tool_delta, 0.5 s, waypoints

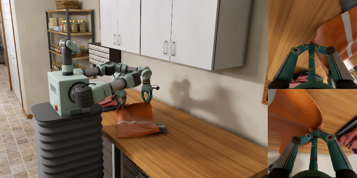R -78 656 1838, 17 95 26, -37 -19 91, 3, tips 0 -5 148, 14 2 148, -3 9 146. L 111 640 1860, 8 100 -1, 11 -2 -99, 0, tips 0 8 147, 6 -6 147, -5 -6 147. Base. Camera 765, 0 28 96, 100 -1 0

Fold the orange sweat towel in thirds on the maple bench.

R512459495483499499522t500524484i468487477m520480481 L497550507518501500524t500478486i474517478m526518478 B500500500
